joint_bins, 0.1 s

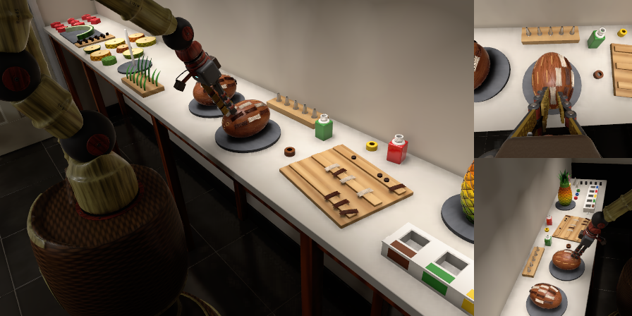R joints -15 -28 35 125 -11 23 14, 439 92 975, 42 4 -91, 16 -99 3, 18. Torso joints 129. Base. Camera 48 -921 1510, 30 77 -55, 90 -43 -11

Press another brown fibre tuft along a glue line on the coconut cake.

128 127 127 129 128 130 128 35 128 128 128 128
